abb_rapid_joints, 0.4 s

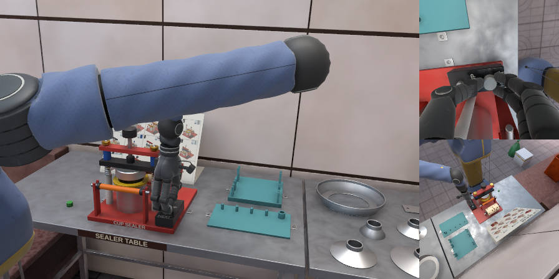R joints 113 62 -126 131 -71 0 -15, 541 -359 77, -2 2 -100, -98 17 3, 17, tips 0 -21 175, 15 18 177, -15 18 177. Torso joints 612. Base. Camera -452 -700 659, 93 20 -32, 22 -97 4
MoveAbsJ [113.5,61.6,-126.2,130.6,-70.9,0.3,-14.9], vmax, fine, tool0;
g_MoveTo 16.6;
Set_thumb [0.0,-20.9,174.9];
Set_index [15.2,18.2,176.9];
Set_middle [-15.2,18.2,177.0];
Set_torso [611.8];
Set_base [0.0,0.0,0.0];

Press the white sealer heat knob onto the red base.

MoveAbsJ [112.6,61.5,-126.5,130.2,-70.3,-0.5,-15.2], vmax, fine, tool0;
g_MoveTo 1.8;
Set_thumb [0.0,3.3,164.8];
Set_index [15.2,-1.2,170.0];
Set_middle [-15.2,-1.6,170.0];
Set_torso [610.1];
